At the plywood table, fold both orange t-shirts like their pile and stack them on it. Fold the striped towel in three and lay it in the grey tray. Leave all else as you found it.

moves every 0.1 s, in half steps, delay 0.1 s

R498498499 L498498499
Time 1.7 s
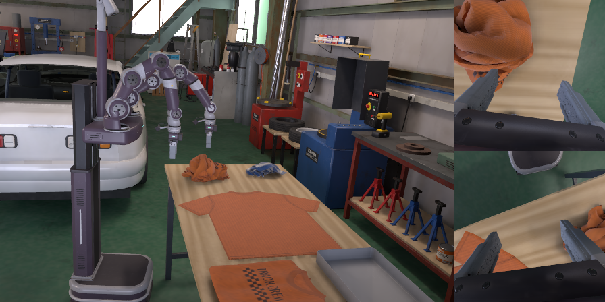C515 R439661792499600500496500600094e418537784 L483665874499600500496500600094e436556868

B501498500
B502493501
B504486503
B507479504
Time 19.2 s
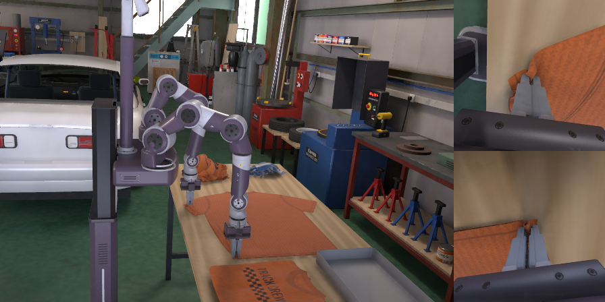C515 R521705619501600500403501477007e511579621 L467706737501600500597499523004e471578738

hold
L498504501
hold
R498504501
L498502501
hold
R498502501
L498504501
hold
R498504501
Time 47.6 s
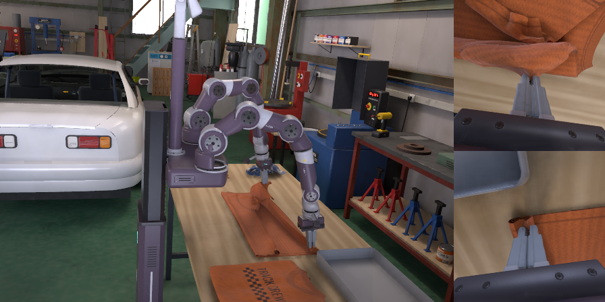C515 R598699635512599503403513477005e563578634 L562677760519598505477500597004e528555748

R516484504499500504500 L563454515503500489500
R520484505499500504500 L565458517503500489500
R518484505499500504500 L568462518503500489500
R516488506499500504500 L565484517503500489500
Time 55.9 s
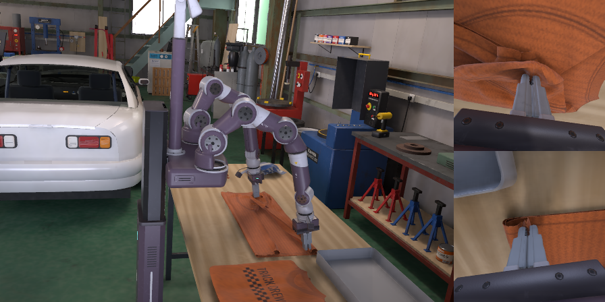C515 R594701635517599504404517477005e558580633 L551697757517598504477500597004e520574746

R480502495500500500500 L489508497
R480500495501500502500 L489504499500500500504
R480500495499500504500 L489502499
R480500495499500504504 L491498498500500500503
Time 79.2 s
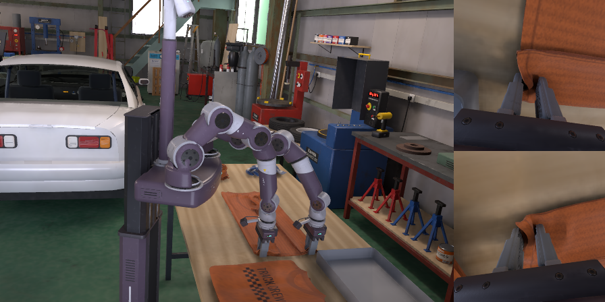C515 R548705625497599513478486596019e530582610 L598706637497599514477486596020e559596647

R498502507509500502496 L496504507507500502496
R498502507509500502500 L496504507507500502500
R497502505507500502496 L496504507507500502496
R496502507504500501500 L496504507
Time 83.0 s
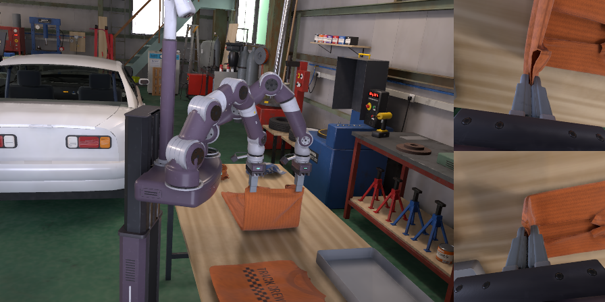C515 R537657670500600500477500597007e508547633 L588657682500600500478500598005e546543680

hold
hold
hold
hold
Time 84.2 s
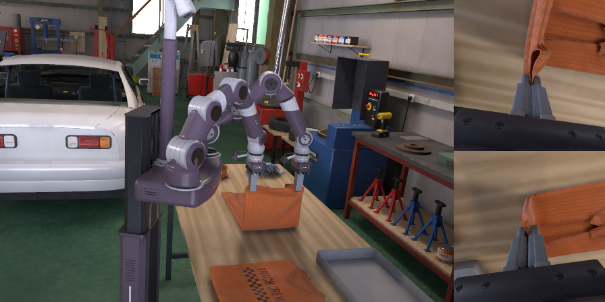C515 R537656670500600500477499597007e508547633 L588656682500600500478500598005e546543681

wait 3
B499502500
B496510500
B491522500
B486534500
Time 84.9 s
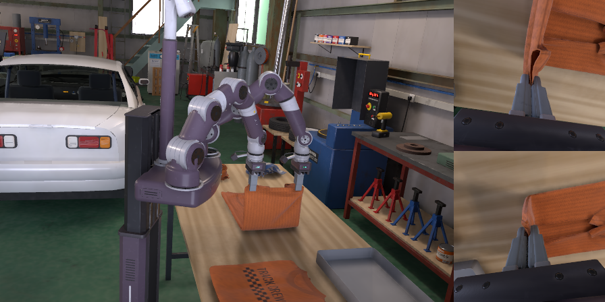C515 R537656671500600501477499597007e508547635 L588656683500600501478499598005e545542683

B483545500
R496500509498500499500 B480552500
B478555500
B478555501
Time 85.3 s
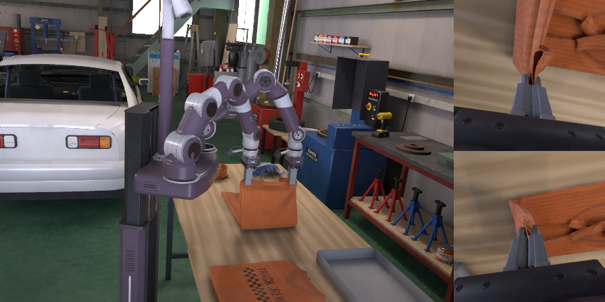C515 R533656687500600501477499597007e503547654 L583656700500600500478500598005e541542702

B479552501
B482545500
B486536500
B491524500
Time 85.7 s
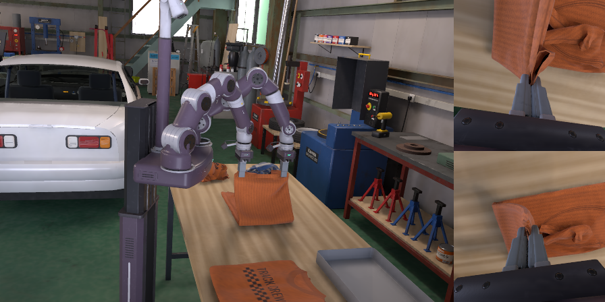C515 R527656713500600500477500597007e498547678 L578656725500600500478500597005e535543725

B496511500
hold
hold
hold
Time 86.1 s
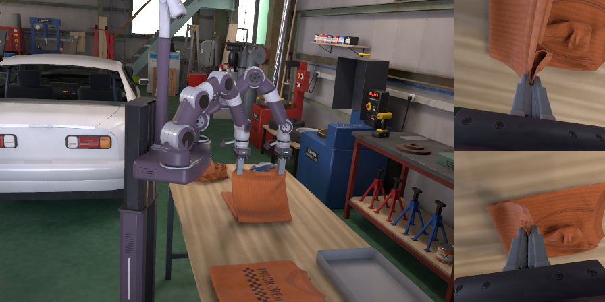C515 R525656722500600500477500597007e496547684 L576656734500600500478500597005e534542732

hold
hold
hold
hold
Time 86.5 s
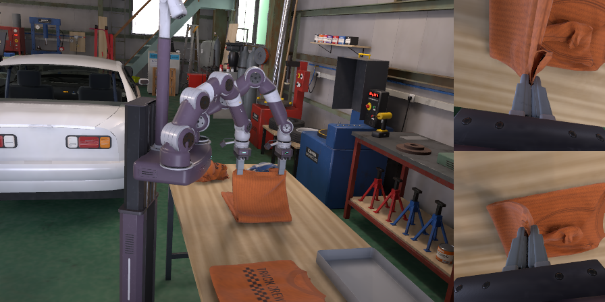C515 R525656721500600500477500597007e496547685 L576656734500600500478500597005e534542732

hold
hold
hold
R498498499 L498498499 B500501500
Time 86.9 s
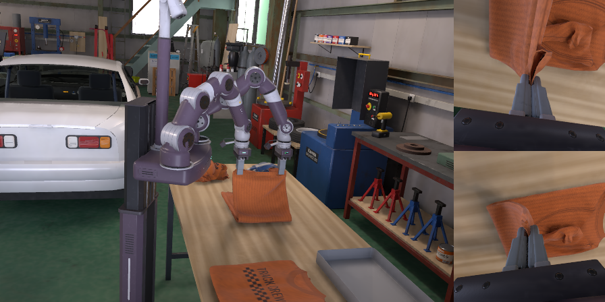C515 R525656721500600500477500597007e496547684 L576656734500600500478500598005e534543732

R498498494 L498498494 B499503500
R499498490 L499498490 B498504500
R501498487 L501498487 B498505500
R500498485 L500496485 B498506500
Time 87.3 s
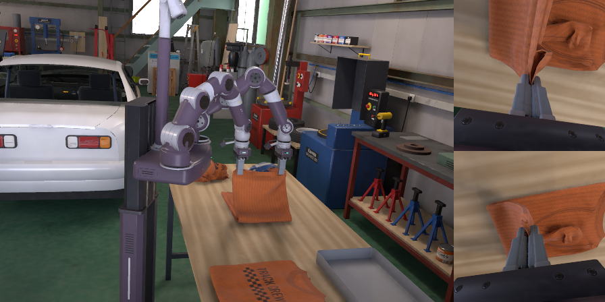C515 R525656721500600500477500597007e496547685 L576657734500600500478500598005e534543733

R501498483 L502498485 B497507500
R503500482 L503498482 B497508500
R503498480 L502498479 B497509500
R502498477 L502496479 B496510500
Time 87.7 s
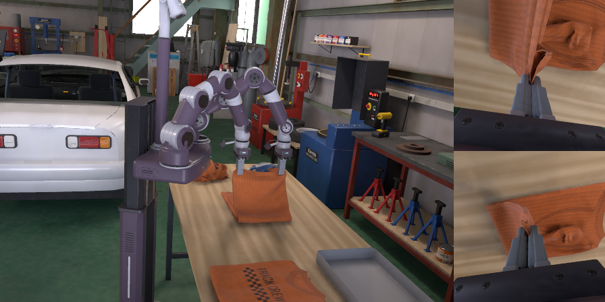C515 R525656721500600500477500597007e496546687 L576657734500600500478500598005e533543734

R503498474 L503498476 B495510500
R503498474 L503498474 B495511500
R502498472 L502496472 B495512500
R504498472 L504498472 B495513500
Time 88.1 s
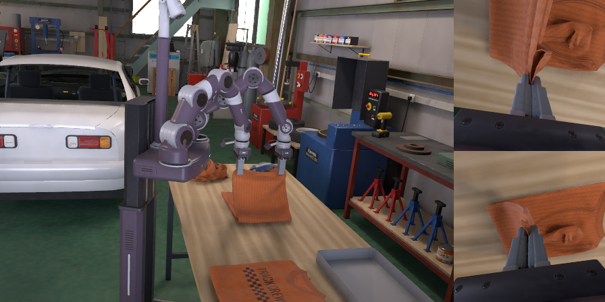C515 R525656721500600500477500597007e495545688 L576657734500600500478500597005e532544736

R506498471 L506498469 B495514500
R506500469 L506498469 B495515500
R505498467 L504498470 B494515500
R505498465 L503498468 B494515500
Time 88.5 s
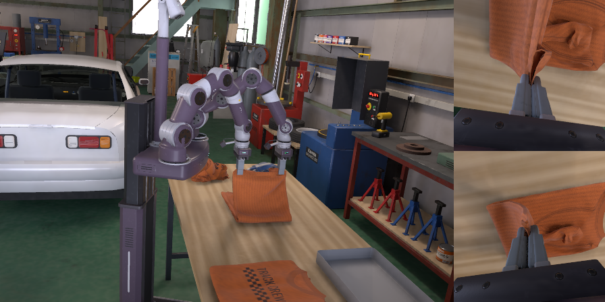C515 R525656721500600500477500597007e495543692 L576656734500600501478499597005e531545738

R503498468 L505496465 B494515500
R505498465 L506496465 B494515500
R506498465 L506498465 B494515500
R507498467 L505500467 B494516500
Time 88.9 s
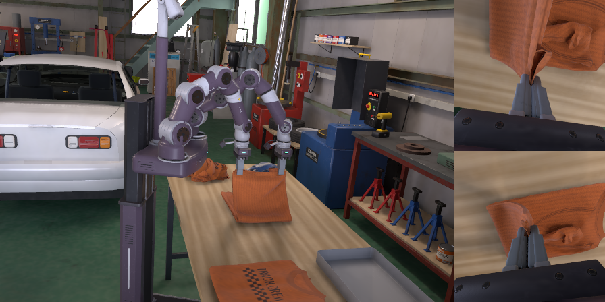C515 R525656721500600500477500597007e494542695 L576656733500600501478499597005e530546741

R505500467 L505498467 B494516500
R505500467 L505498467 B494516500
R505498467 L505498467 B494515500
R505498467 L505498467 B494515500
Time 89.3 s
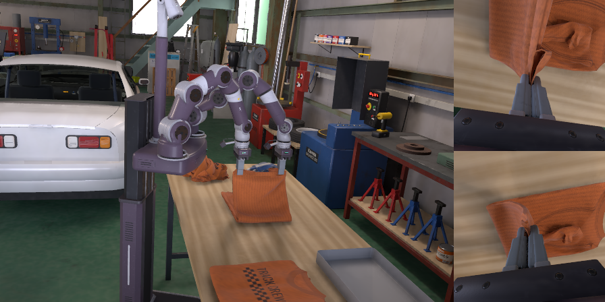C515 R525656721500600501477499597007e494541698 L576656734500600501478499597005e529548744

R505498467 L505498467 B494514500
R506498469 L504498470 B494514500
R504498470 L504496472 B494513500
R504498472 L503498474 B495513500
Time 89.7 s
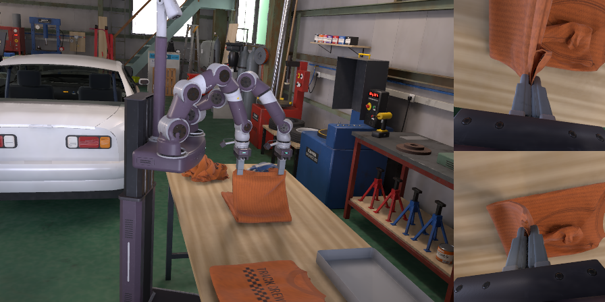C515 R525656721500600501477499597007e493540701 L575656733500600501478499597005e528550747

R505498474 L503498474 B496512500
R503498476 L503498474 B496512500
R504500478 L504498478 B496511500
R502500479 L503498480 B496510500
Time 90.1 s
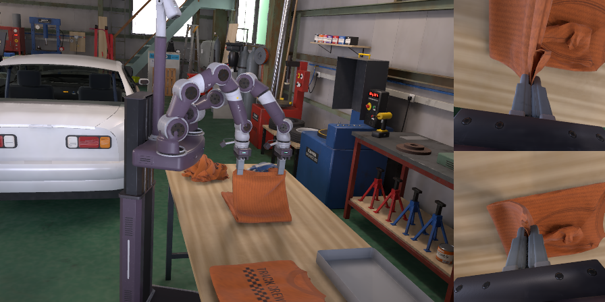C515 R525656721500600501477499597007e493539703 L575656734500600501478499597005e527551750

R501498481498500499500 L501498481 B496508500
R501498483 L501498483 B497507500
R502498485 L500498485 B497507500
R501498487 L502498487 B498506500
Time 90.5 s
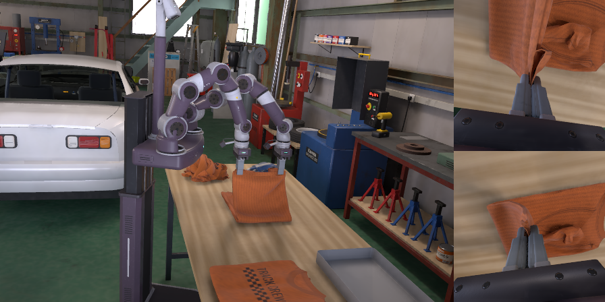C515 R525656721500600500477500597007e492539705 L575656734500600501478500597005e526553752

R500498492 L502498491 B498504500
R500498494 L498498492 B499503500
R498498494 B499502500
L499498496
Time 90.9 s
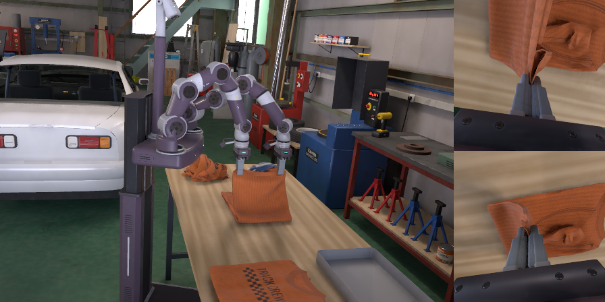C515 R525656721500600500477500597007e492539706 L575656734500600500478500597005e525554753

hold
hold
R499500498
hold
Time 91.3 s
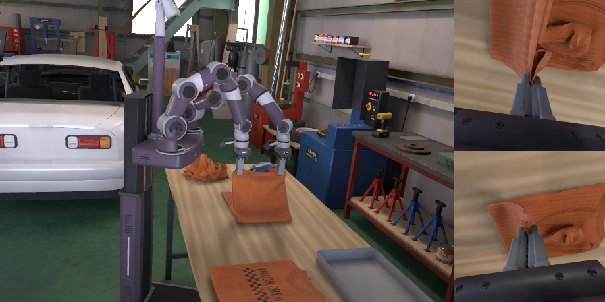C515 R525656721500600500477500597007e492539707 L575656733500600501478500597005e525554753

R498498501
hold
hold
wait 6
R494504516498500499500 L496502514498500499500
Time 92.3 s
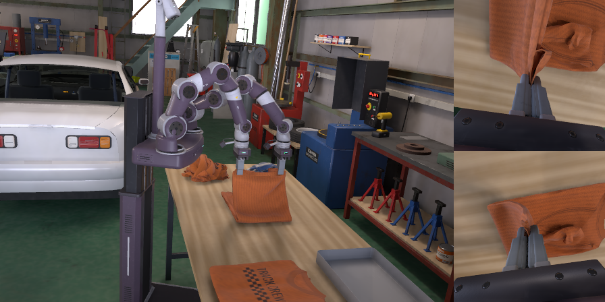C515 R525656721500600500477500597007e492539706 L575656734500600501478500597005e525554753

R491510532496500499500 L492510531496500499500
R489516547493500498500 L489516547491498498500
R488522553491500498500 L488520553491498496500
R487526556491498498500 L489524555491498496500
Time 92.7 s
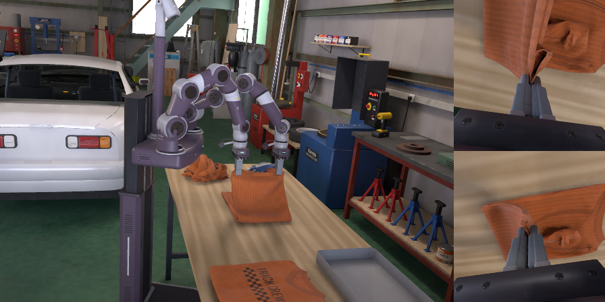C515 R524659728501600495477505597006e492541712 L574659741501600496477504597005e526552757

R486528552491498496500 L488528553491500498500
R485530550491500496500 L487528549491500498500
R485532548491500496500 L486532546491500496500
R486536546491500496500 L488536545489500497500
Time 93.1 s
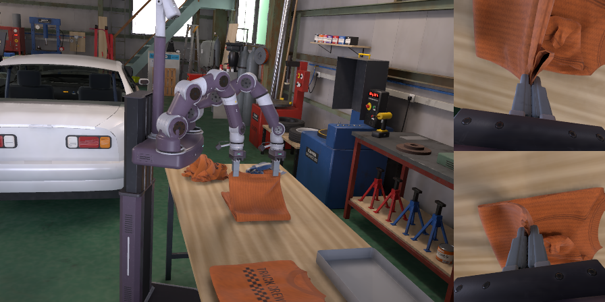C515 R521666740503599487477513596006e492548723 L572666752503599488477512597005e528552765

R486538544491500498500 L486538546489498497500
R487540541491500498500 L488540543489498497500
R487542541491500496500 L487542541491500496500
R486544539491500496500 L489542541490502495500
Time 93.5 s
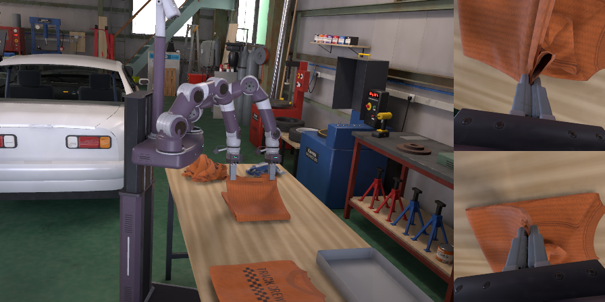C515 R519675750505598479477521595006e492558734 L569675762505598480476521595005e532557774

R486544539491500496500 L489542541488500495500
R487542541489500497500 L489540541489500497500
R487542541489500497500 L489542541489500497500
R486542539491500496500 L488542539488500495500
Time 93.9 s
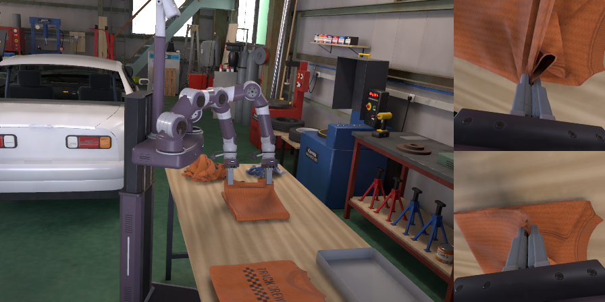C515 R517684758506596472478529593006e490571744 L567684770507596472477529593005e535564784

R486542539491498496500 L488542539490500495500
R486542539489498497500 L489540541491500496500
R488540537491500496500 L489538541489500497500
R490530530493500498500 L491528532491500496500
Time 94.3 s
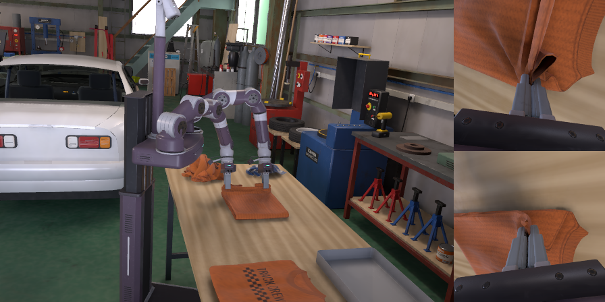C515 R514695768509592462478539589006e487586752 L565695781509592463478538590005e536574795

R493518521496500499500e497530524 L493516521
R495510512498500499500e502510522 L495508512498500499500
R494506502 L497504505
L498500501
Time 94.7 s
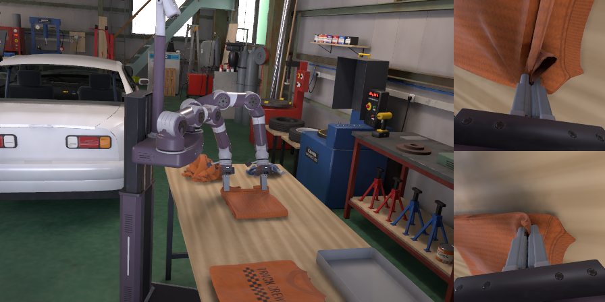C515 R513699772510590458479543588006e486594756 L564699785510591459479543588005e536580802

hold
hold
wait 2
R497500511509500502518 L496502507511500501520
R493502521520500505523 L492504517518500505525
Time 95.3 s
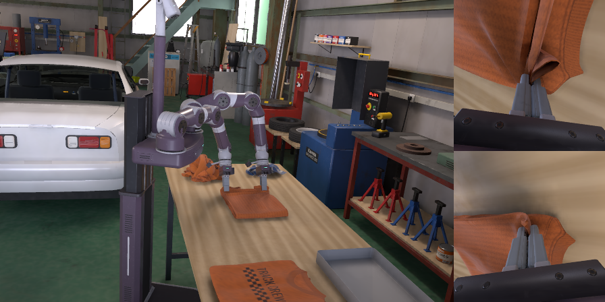C515 R513699773510591459479542588006e486594757 L564699785510591459479542588005e536580802

R492500523522500504500 L492502521520500505500
R492500523520500505506 L492502521520500505505
R492500523518500505500 L490500524520500505500
R492500521518500505500 L490500522518500505500
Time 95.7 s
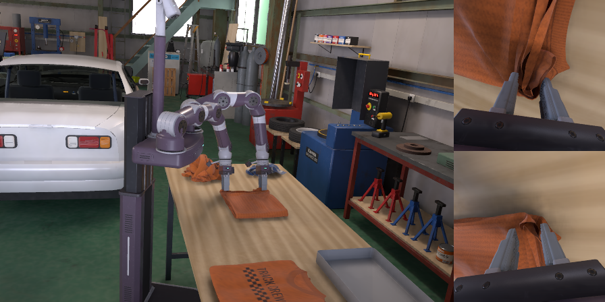C515 R512700778507596472477529593035e487590756 L563700790507596472478529593035e536578799

R496500514 L493500512511500503500
L497498503
R498498501502500499500
R494498508506500500500 L494498508504500501503
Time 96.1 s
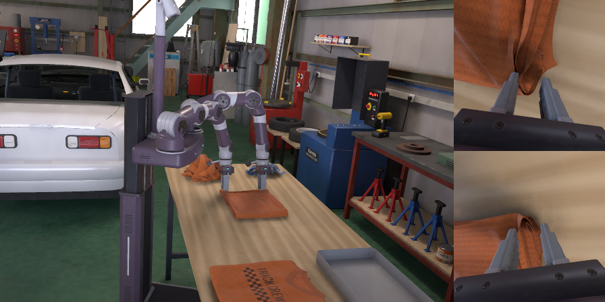C515 R511700781505598480477521595035e487589755 L562700793505598480477520595035e537577798

R492498517511500503503 L492500517511500503500
R493498521513500502500 L492500521514500504500
R493500521513500502500 L492500521513500502500
R498498499500500500500 L498498499500500500500
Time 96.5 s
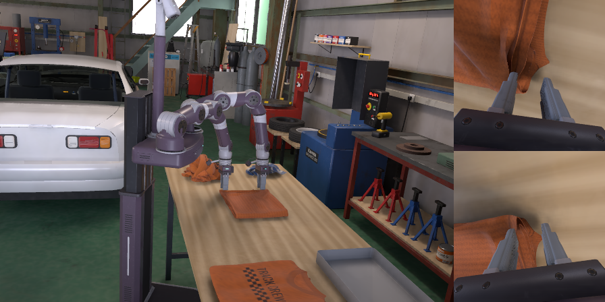C515 R510700784504599487477514596038e487588755 L561700796503599487477514596038e537577798

hold
hold
L498498499500500500503
L498498499500500500503
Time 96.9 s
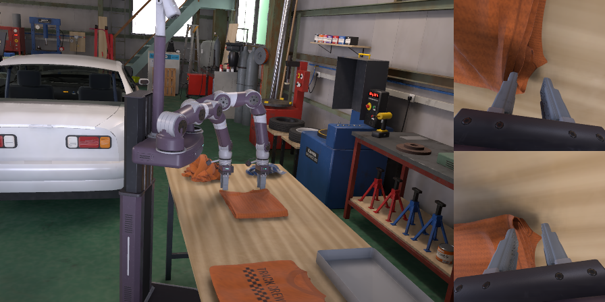C515 R510700784503599487477514596038e487588755 L561700797503599486477514596038e537577798

hold
R497494505502500499503 L497494503502500499500
R498498499500500500500 L498498499500500500500
hold
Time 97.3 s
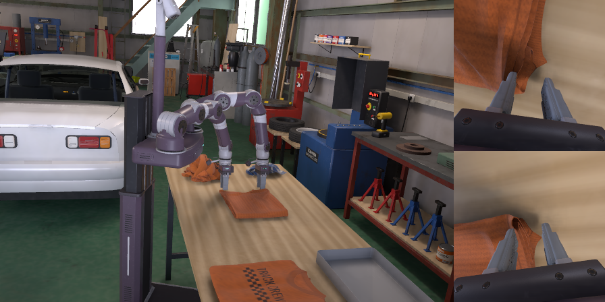C515 R510700785504599487477513596041e487587755 L561700797503599487477513596041e537577798

hold
hold
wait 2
R499498496
L499498496 B500501500
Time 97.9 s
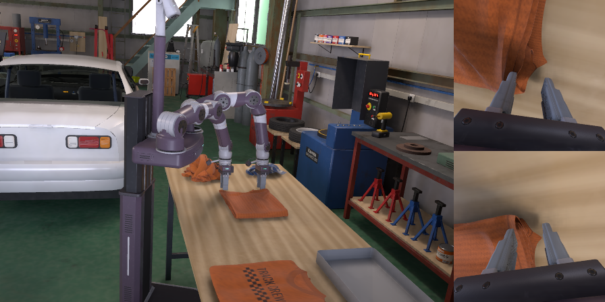C515 R510700784503599487477514596041e487588755 L561700797503599486477514596041e537577798

R499498496 B499502500
L499498496
hold
hold
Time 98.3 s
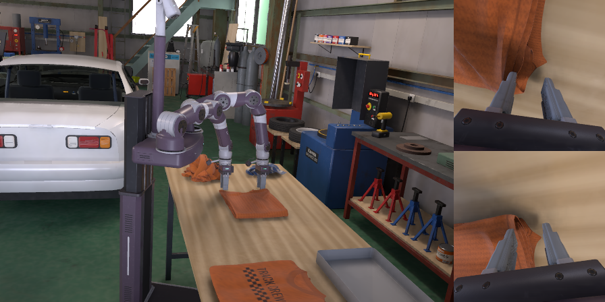C515 R510700785503599486477514596041e487588756 L561701797503599486477514596041e537577798

hold
R495502506504500501500 L496500507506500500500
R494506516509500502500 L493502519511500501500
R491504526511500503500 L491502526511500501500
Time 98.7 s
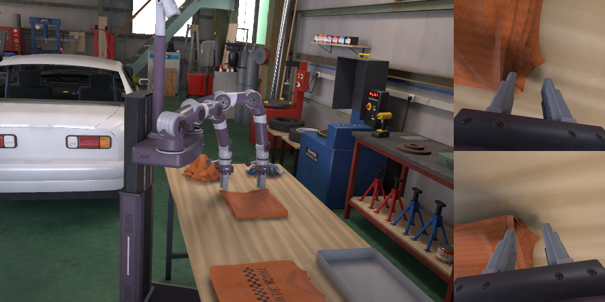C515 R510701786503599489477512597041e487588756 L561701798502599489477511597041e537577798

R490500530509500504503 L490500530509500502504
R492494523 L490494524
R493492512502500499500 L493490512
hold
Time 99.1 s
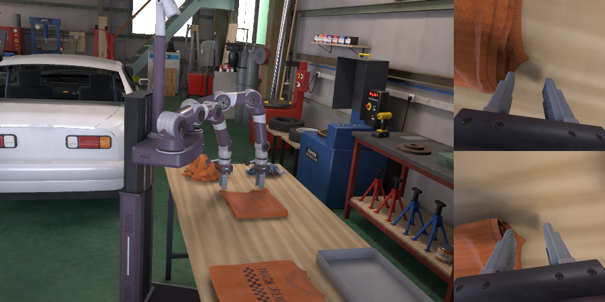C515 R509701791501600494477507597044e486589756 L559701804502600494477506597045e537577800

R498496499502500499500 L498496499
R499496496502500499505 L499496498502500499505
R499486496500500500500 L499486496500500500500
R498498499500500500504 L498498499500500500504
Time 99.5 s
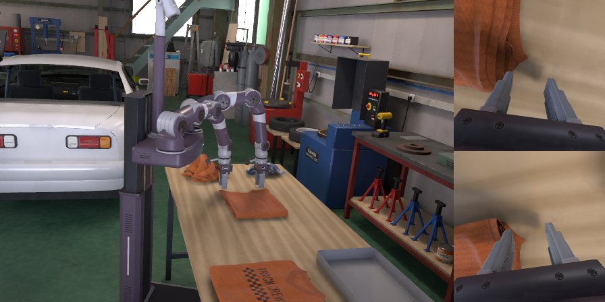C515 R508700791502600494477506597049e486588756 L559700804502600494477506597050e536576800

hold
hold
hold
hold
hold
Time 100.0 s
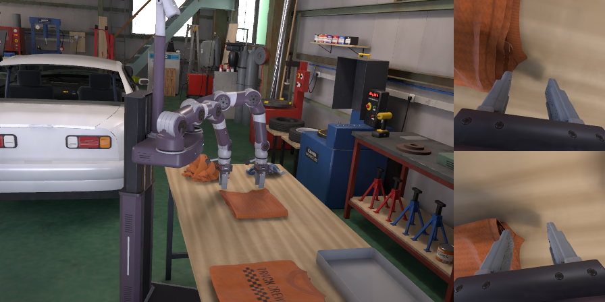C515 R508700792501600494477506597053e486588756 L559700804502600494477506597054e536576800

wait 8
L498498501500500500506
L495496512
L491494526
L488490537
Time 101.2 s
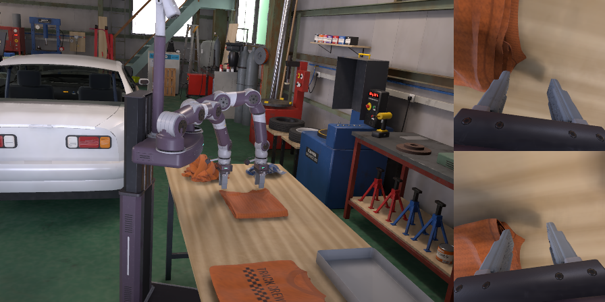C515 R508700791501600494477506597053e486588756 L559700805501600494477506597060e536576801

L486486546502500499500
L485482548504500501500
L485480548507500502500
L487476548
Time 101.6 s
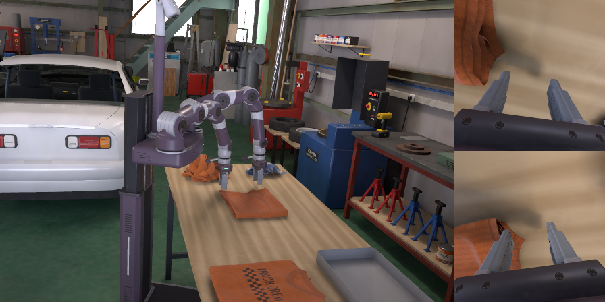C515 R508700792501600494477506597053e486588756 L556698815501600495477505597060e533574808

L486472546504500501500
L487474535504500501500
L490480524504500501500
L495488512
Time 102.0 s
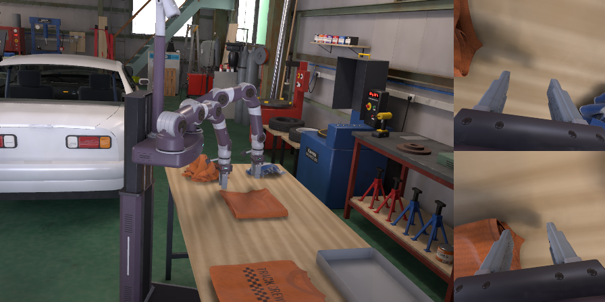C515 R508700792501600494477506597053e486588756 L554692824501600499477502597060e530570813

hold
hold
hold
hold
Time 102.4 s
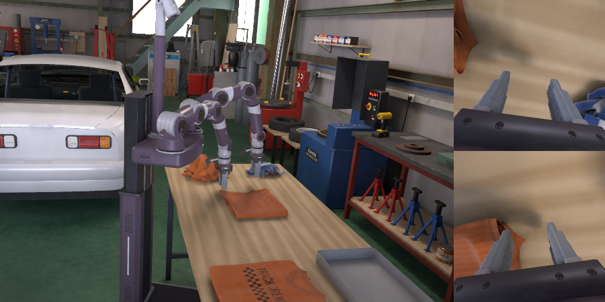C515 R508700792501600494477506597053e486588756 L554691826500600500477500597060e529569814

hold
R499498496 L497498497
R500498494 L498498494 B499502500
R500498492 L500498492 B498503500
R499498490 L501498489 B498504500
R501498487 L501498487 B498506500
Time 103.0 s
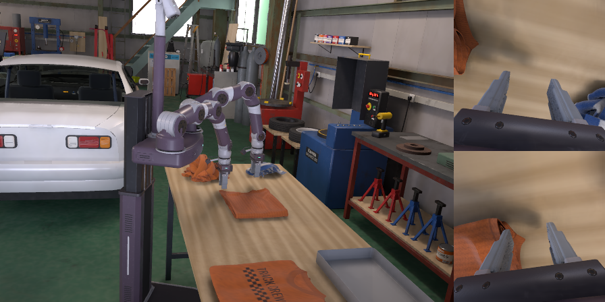C515 R509700791501600495477506597053e486588757 L554691826500600500477500597060e529569814

R504498484 L502498485 B497507500
R503500482 L504498484 B496508500
R502498479 L503496480 B496509500
R502496479 L502496479 B496510500
